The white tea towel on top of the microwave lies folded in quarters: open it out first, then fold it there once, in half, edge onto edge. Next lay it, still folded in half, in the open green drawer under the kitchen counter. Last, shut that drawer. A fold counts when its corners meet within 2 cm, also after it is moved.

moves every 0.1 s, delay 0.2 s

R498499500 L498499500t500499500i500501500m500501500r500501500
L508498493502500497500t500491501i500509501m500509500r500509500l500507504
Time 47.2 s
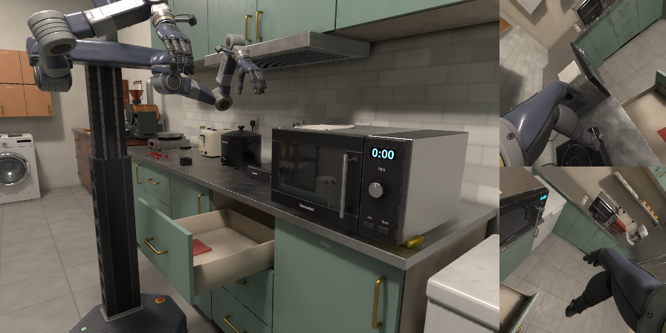C511 R450478488500600500560500420096t515488623i521606624m504606625r487607622l472604602e366454479 L498488585500600500440500580096t515512623i521394624m504394625r487393622l472396602e463494653

L524497481505499492500t500488501i500513501m500512500r500512500l500509505
L534497473507498490500t500485501i500513501m500512500r500512500l501509504
L537498471507498489500t500487500i500512500m500512500r500512500l501510504e519481480
L537498472507498489500t500488500i500511500m500512500r500512500l500508502e517482480
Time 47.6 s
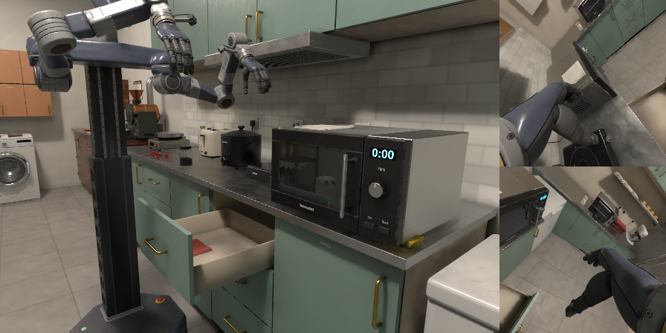C511 R450478488500600500560500420096t515488623i521606624m504606625r487607622l472604602e366454479 L505487579507600505439500579082t515502624i521406625m504404625r488404622l472403606e467492650

L536499474507498488500t500487500i500510500m500512500r500512500l500513501e516485479
L536503475506498488500t500489500i500510500m500512500r500512500l500512500
L537507477506498490500t500494500i500503500m500501500r500505500l500505500
R498499501 L538513479505499491500t501480496i500511498m500505499r500504500l500503500
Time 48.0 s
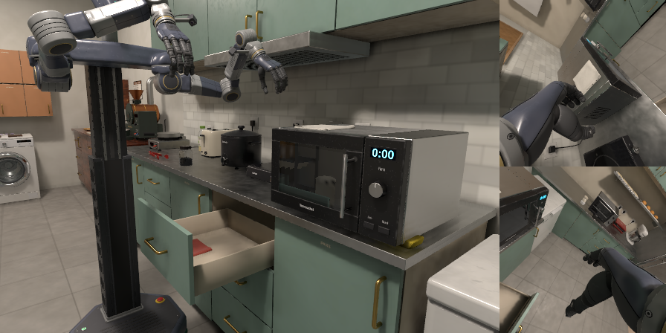C511 R450478488500600500560500420096t515488623i521606624m504606625r487607622l472604602e366454479 L523487568522596516437502577051t515485625i521420626m504419625r488419622l473418609e475483641

L538518481504499492500t500499500i500503500m500501500
L537521483504499494500t501485496i500511498m500508498e507505481
L537523484503499494500t499508501i500497500m500502500e507503480
L536524485503499493500
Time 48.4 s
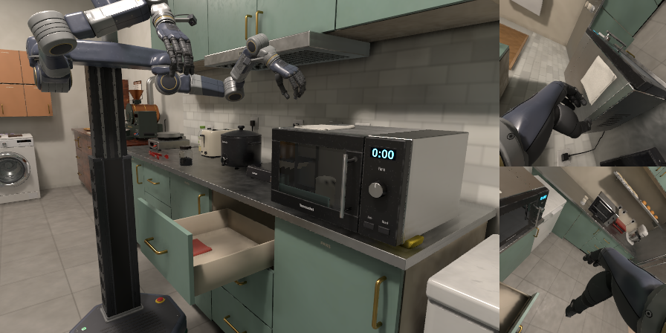C511 R450478488500600500560500420096t515488623i521606624m504606625r487607622l472604602e366454479 L541493559533591524435503576033t515474623i521428625m504424625r488425622l473423609e480483631

L536525485504500493500i500494501m500498501
L536524485504500494500
L536524485503499494500
L526518489502499495500
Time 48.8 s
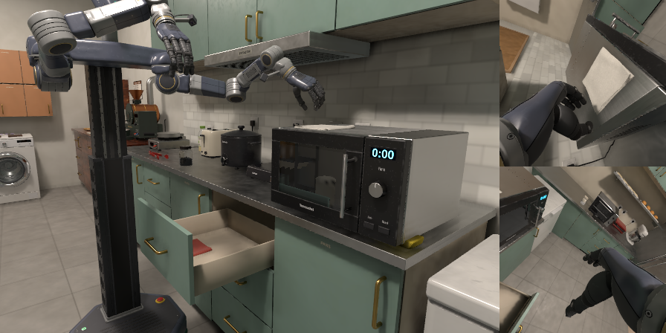C511 R450478488500600500560500420096t515488623i521606624m504606625r487607622l472604602e366454479 L558504552540587530435504576039t515479624i521426625m504426625r488425622l473423609e483485621

L510508496
hold
hold
hold
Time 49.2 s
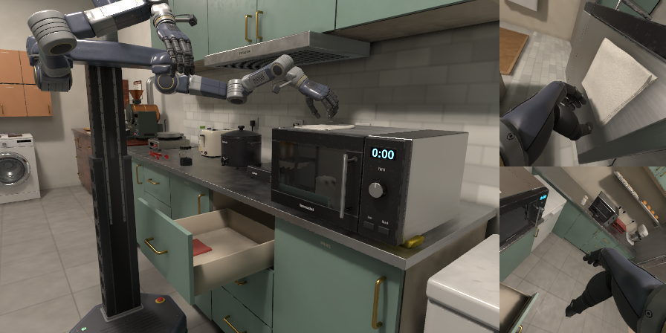C511 R450478488500600500560500420096t515488623i521606624m504606625r487607622l472604602e366454479 L568510548544584533434505575039t514480624i521426625m504426625r488425622l473423609e485487613

hold
hold
L497499499
hold
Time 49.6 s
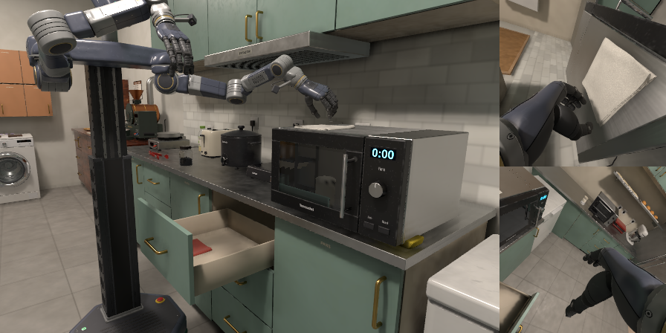C511 R450478488500600500560500420096t515488623i521606624m504606625r487607622l472604602e366454479 L568510549544584532434505575039t514480624i521426625m504426625r488425622l473423609e484487613

hold
hold
L498500500
L497502500
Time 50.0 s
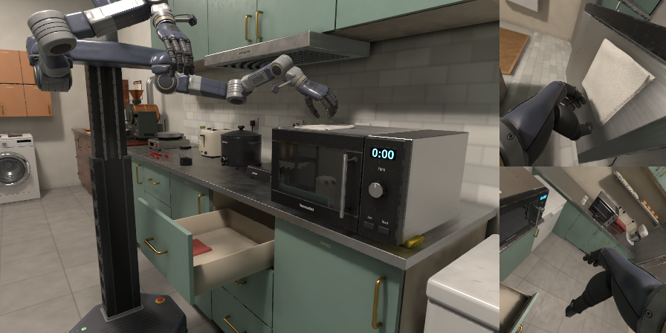C511 R450478488500600500560500420096t515488623i521606624m504606625r487607622l472604602e366454479 L568510548544584532434505575039t514480624i521426625m504426625r488425622l473423609e484487613

L496504500499500499500
L497504500
L497505501499501499500
L496505500e500500502
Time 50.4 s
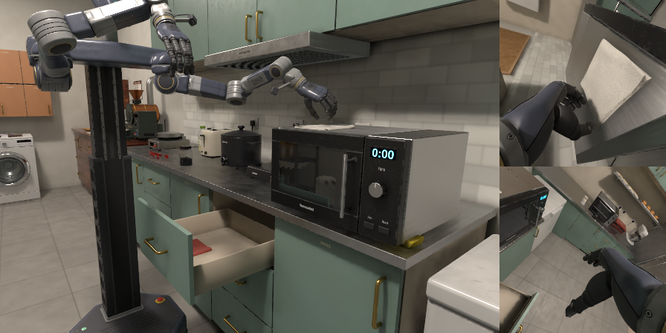C511 R450478488500600500560500420096t515488623i521606624m504606625r487607622l472604602e366454479 L567512548545584532434506575039t514480624i521426625m504426625r488425622l473423609e484488614

L497504501e500500501
L497503500
L497504500
L498503500
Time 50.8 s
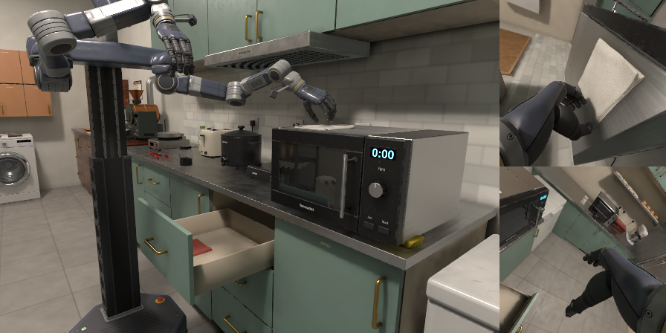C511 R450478488500600500560500420096t515488623i521606624m504606625r487607622l472604602e366454479 L567514548545584531435507576039t514480624i521426625m504426625r488425622l473423609e484489616

L498503500
L498503500
L498503500
L498503501
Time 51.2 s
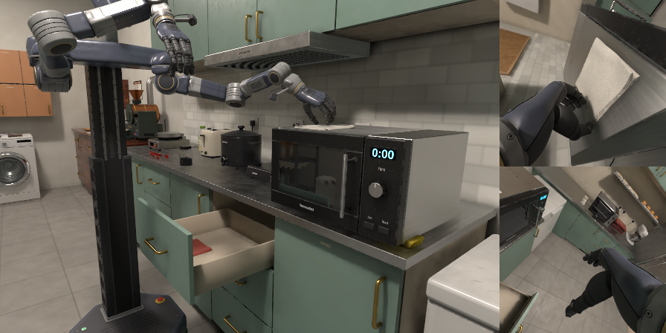C511 R450478488500600500560500420096t515488623i521606624m504606625r487607622l472604602e366454479 L566516548545584531435507576039t514480624i521426625m504426625r488425622l473423609e484491616

L498503501
L498504501500500500500
L499499500
Lt501501500
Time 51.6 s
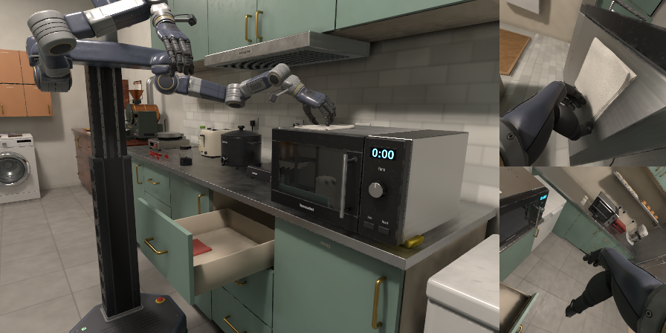C511 R450478488500600500560500420096t515488623i521606624m504606625r487607622l472604602e366454479 L566517548546583530435508576039t514480624i520425625m504426625r488425622l473423609e483492616

hold
L498499501
hold
hold
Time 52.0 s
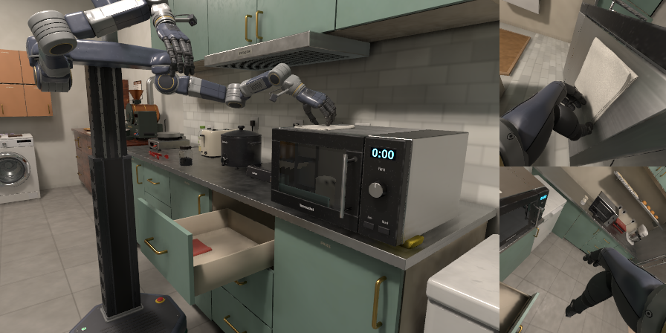C511 R450478488500600500560500420096t515488623i521606624m504606625r487607622l472604602e366454479 L567517548546584530435508576040t514481624i521426625m504426625r488425622l473423609e483491616

L498500501499500499500t500496500i500504500m500505500r500505500l500505500
L498501501497500498500
Li500505500m500505500r500505500l500505500
Lt501497500i500505500m500505500r500505500l500505500
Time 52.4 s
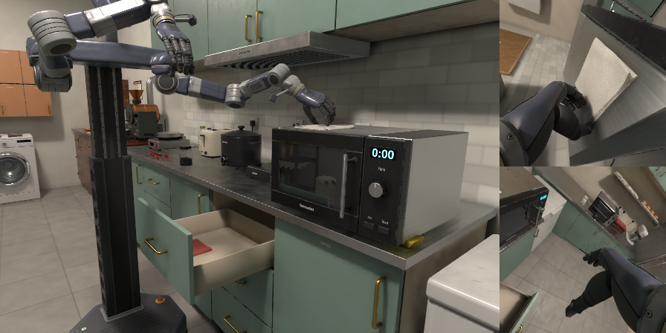C511 R450478488500600500560500420096t515488623i521606624m504606625r487607622l472604602e366454479 L566517548547584529435509576036t514479624i521427625m504428625r488428622l472426609e483492616

Li500505500m500505500r500505500l500505500
Lt501497501i501505500m500505500r500505500l500505500
Lt501497501i501505500m500505500r500505500l500505500
Lt501496500i500505500m500505500r500505500l500505500
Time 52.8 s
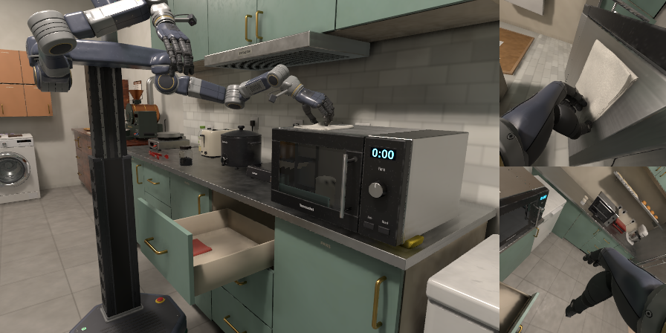C511 R450478488500600500560500420096t515488623i521606624m504606625r487607622l472604602e366454479 L566517548547584528435511576028t514476624i520432625m504435625r488434622l472432609e483493617

Lt501494500i500506500m500505500r500505500l500505500
Lt501494500i500506500m500505500r500505500l500505500
Lt501495500i500507500m500505500r500505500l500505500
Lt500494500i500507500m500505500r500505500l500505500
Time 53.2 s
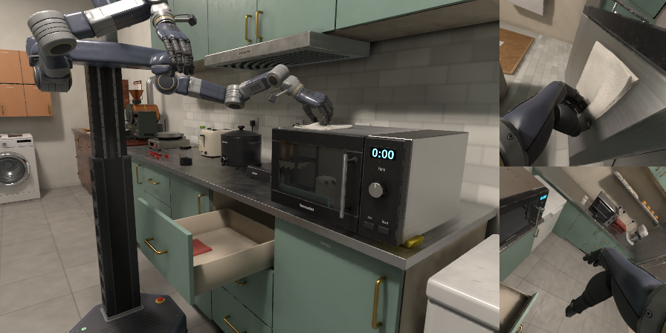C511 R450478488500600500560500420096t515488623i521606624m504606625r487607622l472604602e366454479 L566517548547584528435511576017t515471625i521437626m504441625r488440622l472439609e483493617

L498500501t500494500i500508499m500505500r500506500l500505500
Lt500494500i501508499m500505500r500506500l500505500
L499500501t500493500i501508499m500506500r500506500l501505500
L499498501t500492499i500503499m500506499r500505500l501505500
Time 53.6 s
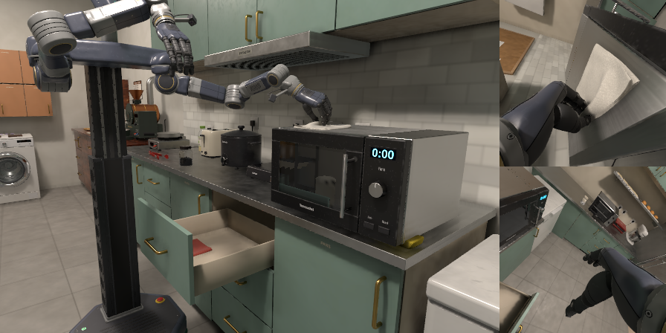C511 R450478488500600500560500420096t515488623i521606624m504606625r487607622l472604602e366454479 L566516548547584528435511576005t515466625i521444626m504447626r488448622l472446609e483493617

L498494501t501491498i499506498m500504498
L498488501t501483495i499510497m500506497
L498481500t502477492i499512496m501508497
L498478500t502475491i499512495m501508496
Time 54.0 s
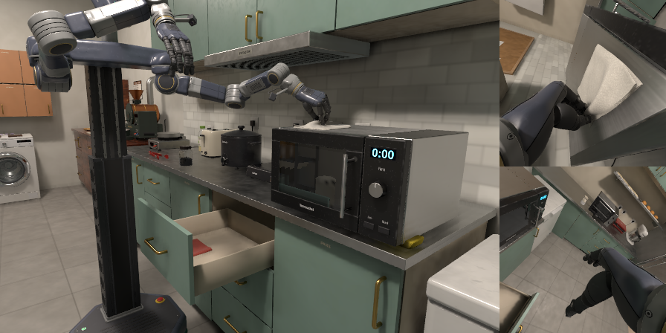C511 R450478488500600500560500420096t515488623i521606624m504606625r487607622l472604602e366454479 L566515548547584528435511576002t515466626i521449626m504449626r487453622l473451609e483492617

L498485500
Lt502475491
hold
hold
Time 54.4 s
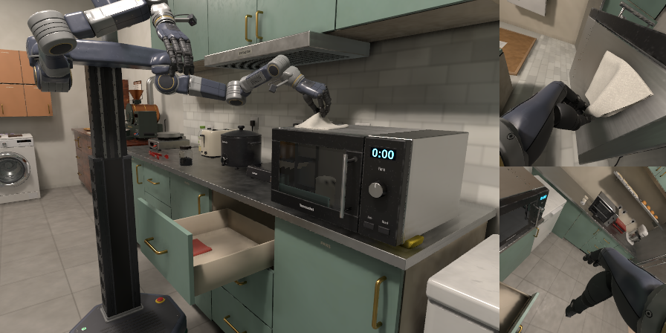C511 R450478488500600500560500420096t515488623i521606624m504606625r487607622l472604602e366454479 L566508548547584528435511576001t515465626i521448626m504449627r488453622l473451609e484488616

hold
L498499501
hold
L498498502
hold
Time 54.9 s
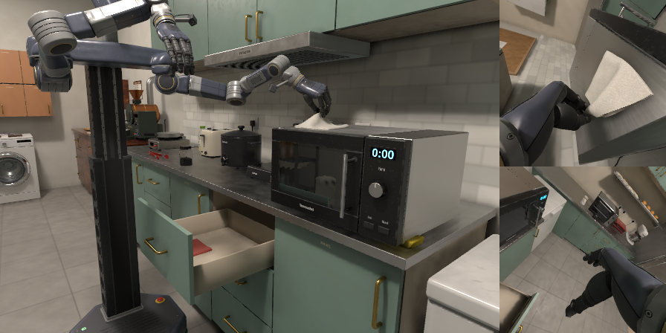C511 R450478488500600500560500420096t515488623i521606624m504606625r487607622l472604602e366454479 L566508548547584528435511576001t515465626i521448626m503449627r488453622l473451609e484489616

hold
L498499500
L497498500
L495492499
L494486499499499500500
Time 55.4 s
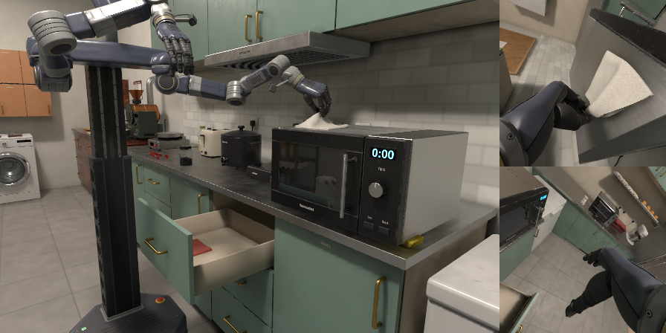C511 R450478488500600500560500420096t515488623i521606624m504606625r487607622l472604602e366454479 L566508548547584528435511576001t515465626i521448626m503449627r488453622l473451609e484489616

L493483498498498500500
L492483498498498500500e501490499
L492484498498499500500
L493485500
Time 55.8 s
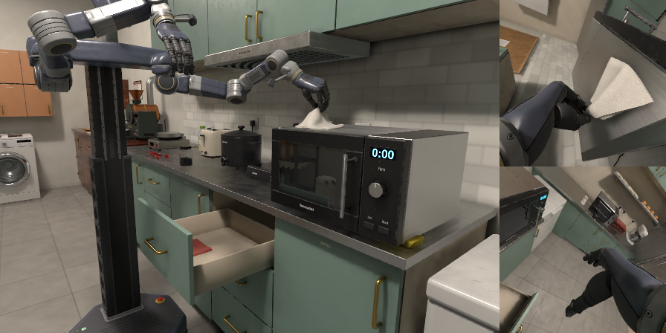C511 R450478488500600500560500420096t515488623i521606624m504606625r487607622l472604602e366454479 L564502547546584527434512574001t515465626i521448626m503449627r488453622l473451609e484485616

L495490500499499501500
hold
L498499500500500500500
hold
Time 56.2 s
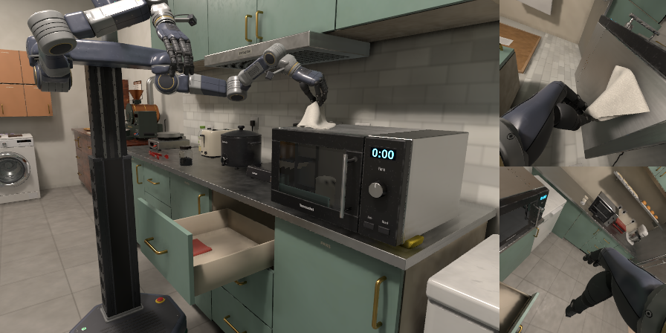C511 R450478488500600500560500420096t515488623i521606624m504606625r487607622l472604602e366454479 L563498547545585526433513573001t515465626i521448626m503449627r488453622l473451609e484483616

hold
L502506506501501499500
L506514511502502499500
L507517513502503500500
L507517513502503500500
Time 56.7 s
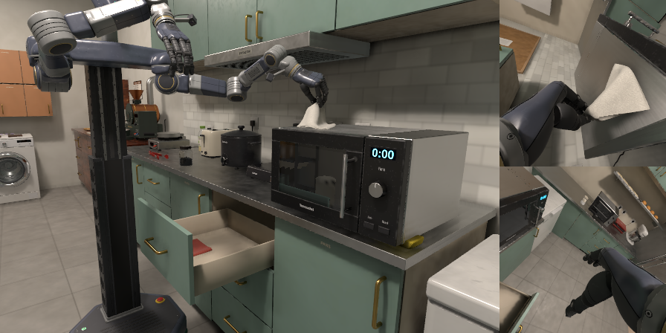C511 R450478488500600500560500420096t515488623i521606624m504606625r487607622l472604602e366454479 L564500549546584527434512574001t515465626i521448626m503449627r488453622l473451609e484484617

L506517512502502500500
L505516511501502499500
L503515508
L501513506
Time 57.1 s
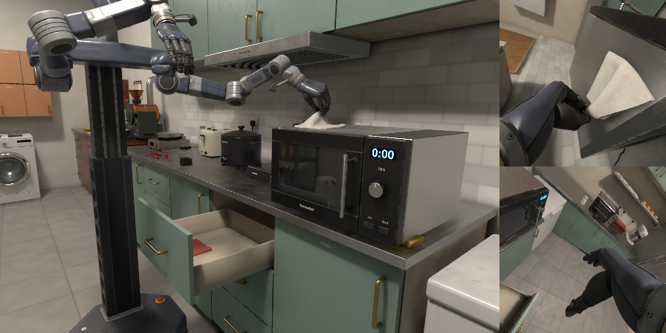C511 R450478488500600500560500420096t515488623i521606624m504606625r487607622l472604602e366454479 L568508554547584528437510577001t515465626i521448626m503449627r488453622l473451609e483489620

L500513505501500500500e499504501
L500512504e499503501
L499506502
hold
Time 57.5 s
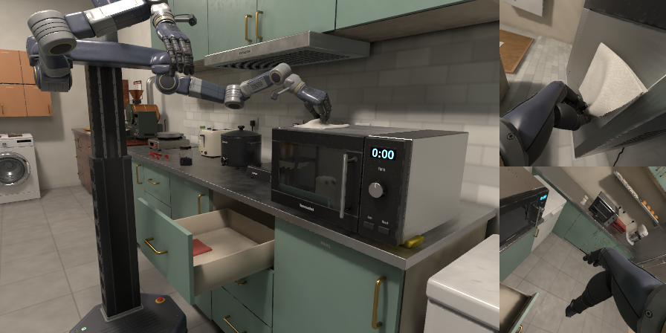C511 R450478488500600500560500420096t515488623i521606624m504606625r487607622l472604602e366454479 L569515557548583528438510578001t515465626i521448626m503449627r488453622l473451609e482492622

L498500500
hold
Li499513495m501508496r500499500
L498501500499500501500t501485495i499505498m500501498r499493501l498494501
L498503501t500502498i500487501m500487500r499483501l498486501
Lt500514499i499480500m501479499r499476500l499476500
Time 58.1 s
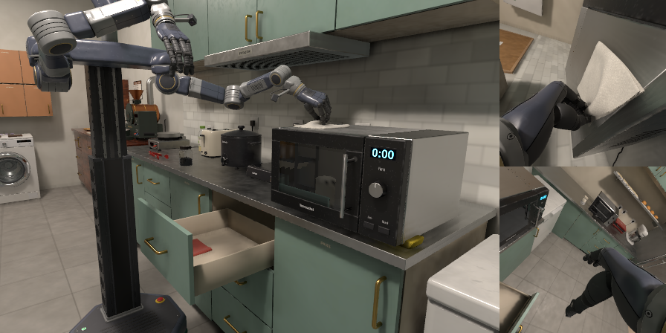C511 R450478488500600500560500420096t515488623i521606624m504606625r487607622l472604602e366454479 L569516557548583528438510577002t515465626i522448626m504449627r488453622l473451609e481493623

L499502500t500518499i500480500r500483500l501483500
Li500482498m500488499r501491499l501491499
Lt500506500i500488498m500495500r501495499l501494499
Lt501503500i501491498m500498500
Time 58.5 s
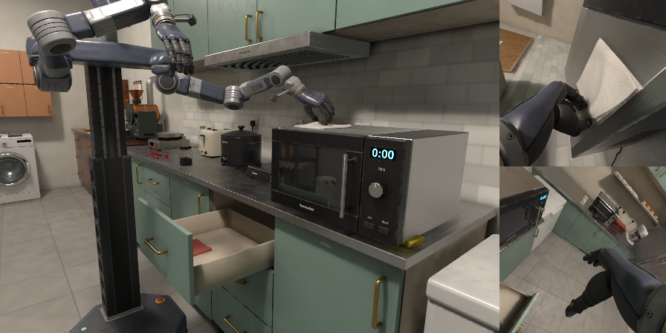C511 R450478488500600500560500420096t515488623i521606624m504606625r487607622l472604602e366454479 L569516557547584527437510577030t515476625i521432626m504430626r486430623l471429610e481493623

Li500498500
Lt502502500i500504501
Li500506502
Lt503502501i500505501
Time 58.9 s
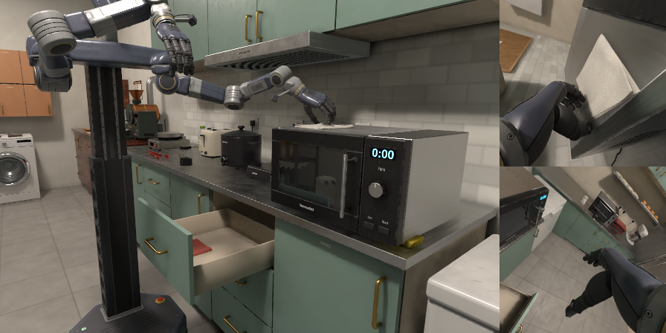C511 R450478488500600500560500420096t515488623i521606624m504606625r487607622l472604602e366454479 L569517557547584527438510577043t514480624i521420624m504425625r487425622l472423609e481493622

hold
Li500502500
hold
hold
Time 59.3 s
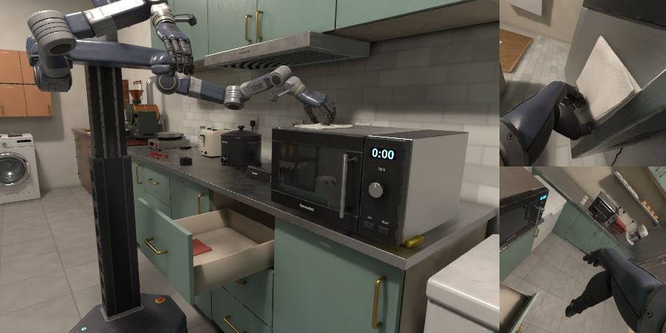C511 R450478488500600500560500420096t515488623i521606624m504606625r487607622l472604602e366454479 L569517557547584527438510577040t514481624i521426626m504425625r487425622l472423609e481493622

hold
Lt503502501
hold
Lt504502500i501501499
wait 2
L498497501501501501500
L498492501503503502500
L500486501504504503500i500500501
L500483501504504503500t498499500i499499501
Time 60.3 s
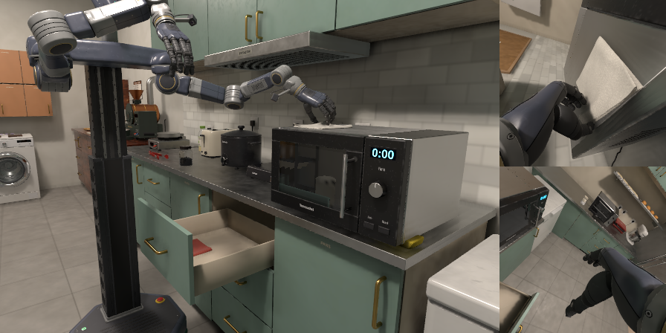C511 R450478488500600500560500420096t515488623i521606624m504606625r487607622l472604602e366454479 L569516557546584528438508578041t517482624i522427625m504425625r487425622l472423609e482493622

L499488501503503502500t497499500
hold
hold
hold
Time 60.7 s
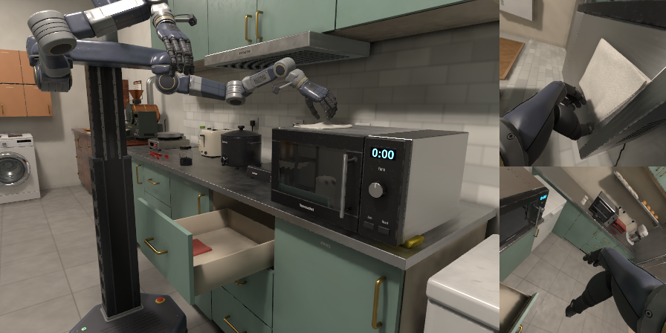C511 R450478488500600500560500420096t515488623i521606624m504606625r487607622l472604602e366454479 L570511557545584530442501582041t516481624i521426626m504425625r487425622l472423609e483488620

L498504500500501500500
L498509499501502500500
L498509500
L498507500
L498504500
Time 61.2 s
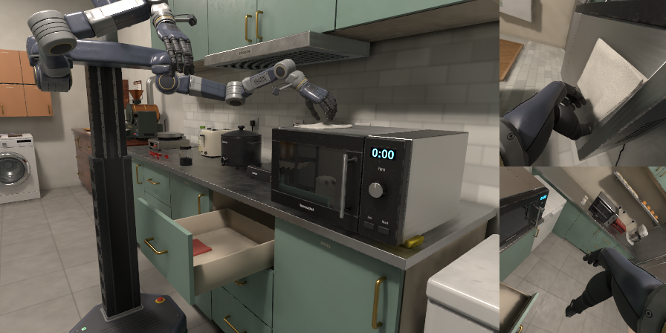C511 R450478488500600500560500420096t515488623i521606624m504606625r487607622l472604602e366454479 L570513557545584530444501583041t515481624i521426626m504425625r487425622l472423609e483489620

L498502500
hold
hold
Lt500496500i500505500m500505500r500504500l500504500
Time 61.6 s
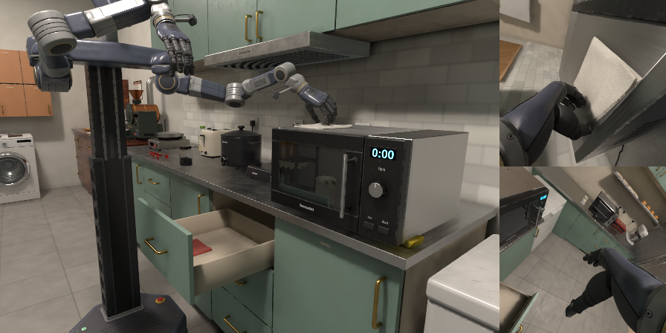C511 R450478488500600500560500420096t515488623i521606624m504606625r487607622l472604602e366454479 L570516557545584530444501583041t515481624i521426626m504425625r487425622l472423609e483491620

Lt500495500i500506500r500505500l500505500
L498499501t500495500i500506500m500505500r500505500l500505500
Lt500495500i501506500m500505500r500505500l500505500
Lt500496500i501506500m500505500r500505500l500505500
Lt500495500i500507500m500506500r500505500l500505500
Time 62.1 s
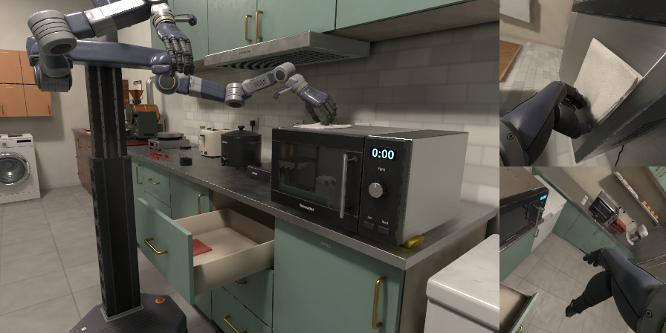C511 R450478488500600500560500420096t515488623i521606624m504606625r487607622l472604602e366454479 L570516557545584530444501583031t515477624i520431626m504430626r487430622l472428609e483491620

Lt500495500i500507500m500506500r500505500l501505500
Lt500495500i500507500m500506500r500505500l501505500
Lt500495500i500507500m500506500r500505500l500505500
Lt500495500i500507500m500506500r500505500l500505500
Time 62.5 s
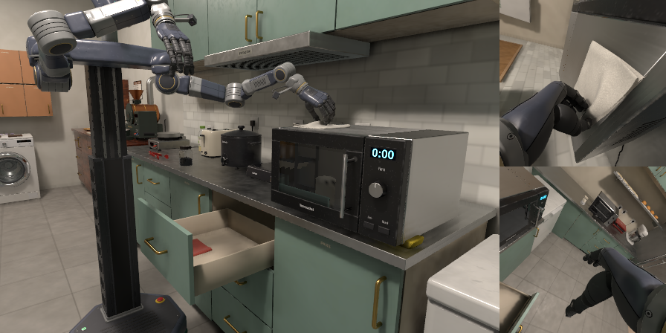C511 R450478488500600500560500420096t515488623i521606624m504606625r487607622l472604602e366454479 L570516557545584530444501583018t515471625i521439626m504438626r487436622l472434609e483491620

Lt500495500i500508499m500506500r500505500l500505500
Lt500494500i500508498m500506500r500505500l500505500
Lt500493499i500507498m500507499r500505500l500505500
Lt500497499m500507499r500506500l500505500
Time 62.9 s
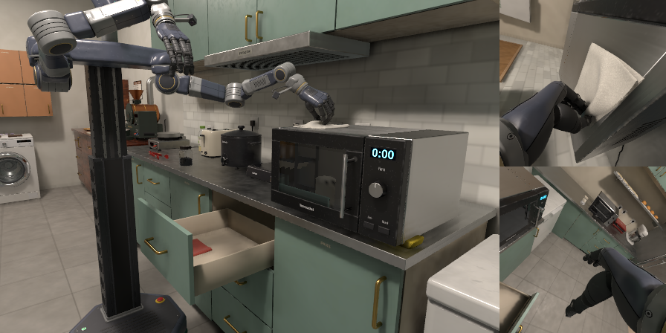C511 R450478488500600500560500420096t515488623i521606624m504606625r487607622l472604602e366454479 L570516557545584530444501583007t515467625i521446627m504445626r487443622l472441609e483491620

Lt500492497m500503498r500507500l500507500
Lt500484495i499508497m500504497
Lt501478493i498511496m501505497
Lt501477493i498512496m501506497
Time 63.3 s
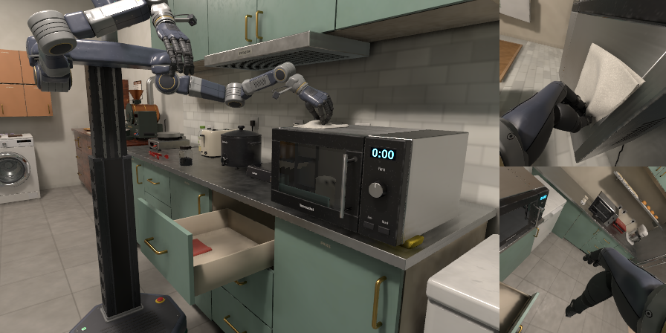C511 R450478488500600500560500420096t515488623i521606624m504606625r487607622l472604602e366454479 L570516557545584530444501583003t516467625i522449626m504449627r487450622l472448609e483491620

hold
hold
Lt502478492i500513495
hold
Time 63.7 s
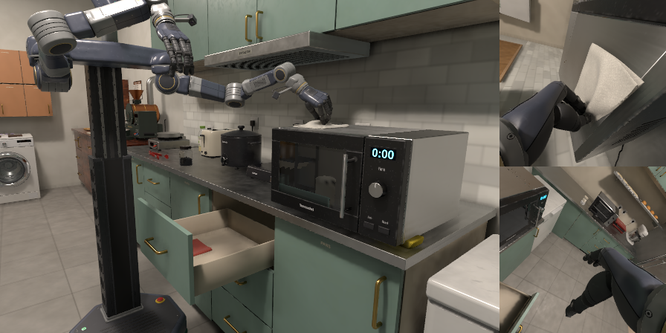C511 R450478488500600500560500420096t515488623i521606624m504606625r487607622l472604602e366454479 L570516557545584530444501583002t516465625i522449626m504448626r487453622l472451609e483491620

hold
Lm500507496
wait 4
L498499500m501507497
hold
hold
L498498500
L498496500t501477492
L498492500
L498487500
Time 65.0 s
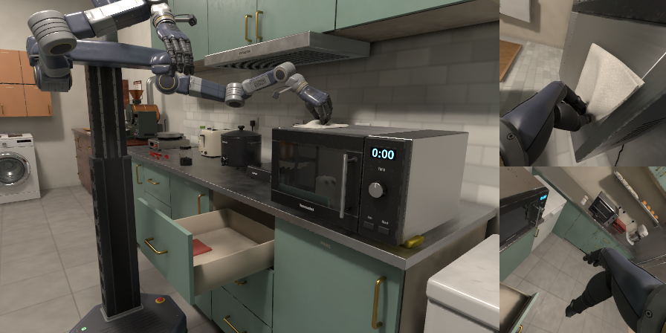C511 R450478488500600500560500420096t515488623i521606624m504606625r487607622l472604602e366454479 L570516557545584530444501583001t516465625i523449626m504448626r487453622l472451609e483490620

L498481500e503487497
L498478501
L498485501
hold
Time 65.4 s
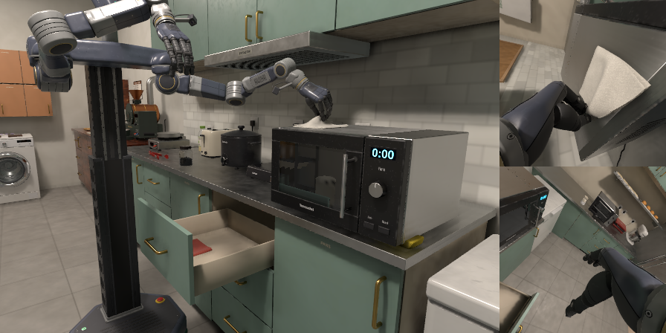C511 R450478488500600500560500420096t515488623i521606624m504606625r487607622l472604602e366454479 L570511557545584530444501583001t516465626i523449626m504448626r487453622l472451609e483487620

hold
hold
hold
hold
hold
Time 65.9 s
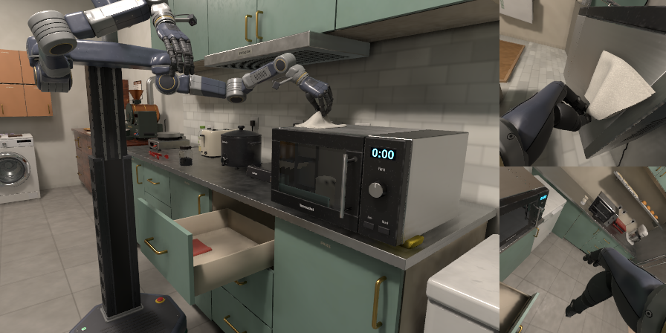C511 R450478488500600500560500420096t515488623i521606624m504606625r487607622l472604602e366454479 L570507557545584530444501583001t516465626i523449626m504448626r487453622l472451609e483485620

hold
L498495496499504500500
L498491492499508499500
L498489490498510499500
L498489490498510499500
L498489490498510499500
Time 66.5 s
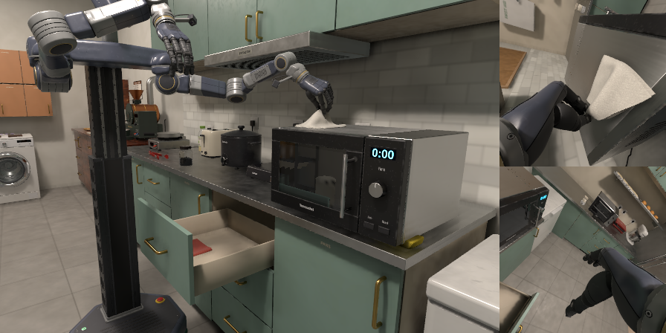C511 R450478488500600500560500420096t515488623i521606624m504606625r487607622l472604602e366454479 L570504554548584524452502588001t516465626i523449626m504448626r487453622l472451609e484485619

L498490491498509499500
L498494495499506499500
hold
hold
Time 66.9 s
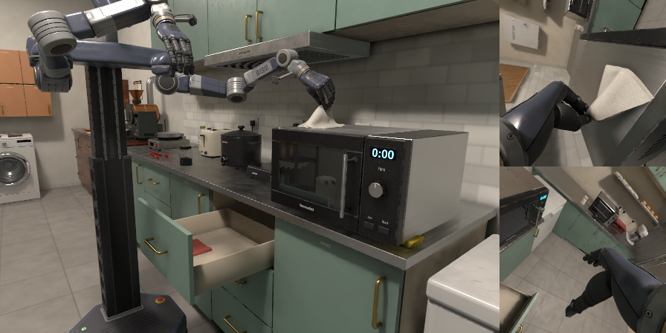C511 R450478488500600500560500420096t515488623i521606624m504606625r487607622l472604602e366454479 L570501550552584516463505593001t516465626i523449626m504448626r487453622l472451609e484485618

hold
L501505506499497500500
L503511512499494499500
L504513515499492499500
L504513515499492499500
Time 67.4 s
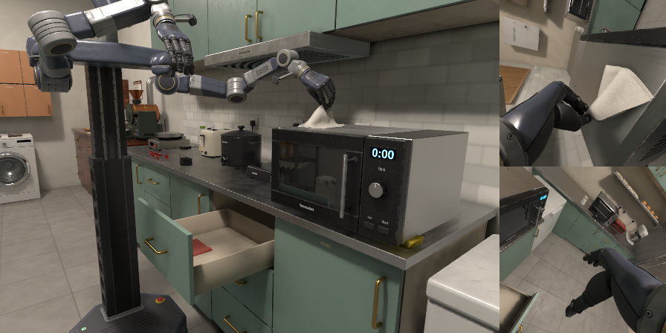C511 R450478488500600500560500420096t515488623i521606624m504606625r487607622l472604602e366454479 L570502551552584516463506593001t516465626i523449626m504448626r487453622l472451609e484486618

L503514513499494499500
L502513511499495500500e498505504
L501512508499497500500e498503504
L501511506e499505501
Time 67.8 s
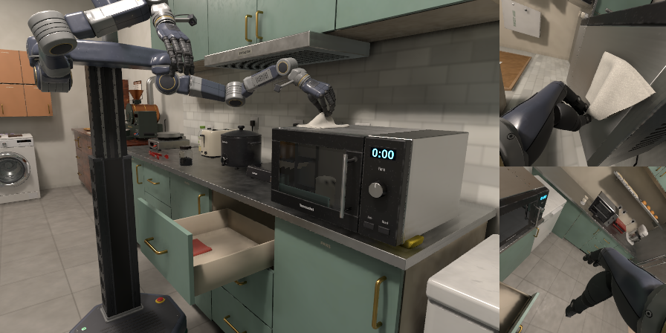C511 R450478488500600500560500420096t515488623i521606624m504606625r487607622l472604602e366454479 L573509557551584520453508588001t516465626i523449626m504448626r487453622l472451609e482490621

L500511505
L500510505
L499506503
hold
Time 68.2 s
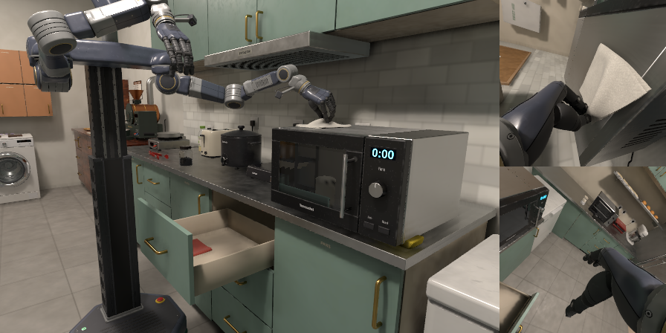C511 R450478488500600500560500420096t515488623i521606624m504606625r487607622l472604602e366454479 L574514560550584521450508586001t516465626i523449626m504448626r487453622l472451609e481492623

hold
hold
L500503500501499501500t501478492
L500504500t500487495i498504498m500500498r499493501l498493501
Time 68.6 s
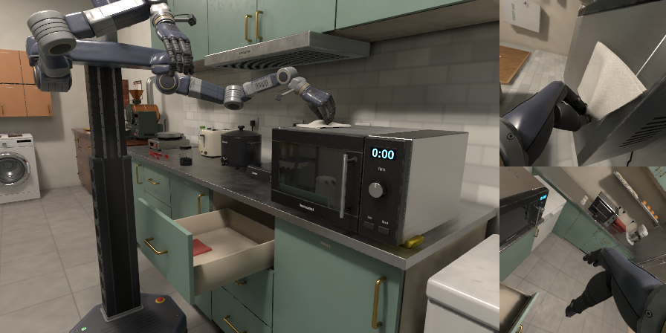C511 R450478488500600500560500420096t515488623i521606624m504606625r487607622l472604602e366454479 L574516561551584521450509586001t516465625i523449626m504448626r487453622l472451609e481493624

Lt500504499i499488501m499487500r499483501l498485501
L499504501t500515499i499478501m500479499r500475500l500474500
Lt500518500i499477500m500483499r500483499
Li499478498m500488500r501490499l502488499
